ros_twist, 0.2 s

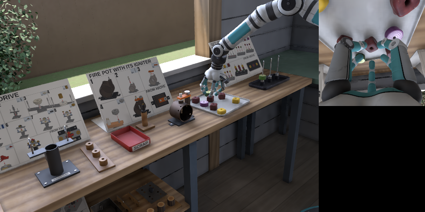R 773 -64 63, 24 -2 -97, 95 22 23, 50, tips 0 -33 146, 32 -10 147, 20 26 146, -19 27 147, -31 -10 147. Base. Camera 47 1325 665, 57 -72 -40, -80 -59 -7

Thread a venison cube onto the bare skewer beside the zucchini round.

twist: {linear: {x: -0.002, y: 0.003, z: -0.056}, angular: {x: 0.00, y: 0.00, z: 0.00}}
gripper: {position: 0.049}
thumb: {thumb_x: 0.000, thumb_y: 0.000, thumb_z: 0.000}
index: {index_x: 0.000, index_y: 0.000, index_z: 0.000}
middle: {middle_x: 0.000, middle_y: 0.000, middle_z: 0.000}
ring: {ring_x: 0.000, ring_y: 0.000, ring_z: 0.000}
little: {little_x: 0.000, little_y: 0.000, little_z: 0.000}
cmd_vel: {linear: {x: 0.000, y: 0.000}, angular: {z: 0.00}}
